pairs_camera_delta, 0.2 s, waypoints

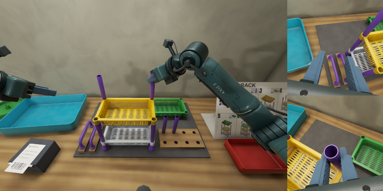R 38 -69 514, -48 19 86, 77 -37 52, 19. L -343 -15 434, 31 15 94, 91 25 -34, 37. Base. Head 0 36. Camera 1352, 0 -81 -59

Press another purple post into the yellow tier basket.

R: position x=+1 y=+7 z=+5 rotation rx=+0.1 ry=+0.0 rz=+0.0 grip=-9 | L: position x=+0 y=+0 z=+0 | base forward=+0 left=+0 turn_left=+0.0 | head pan=+0.1 tilt=+0.0
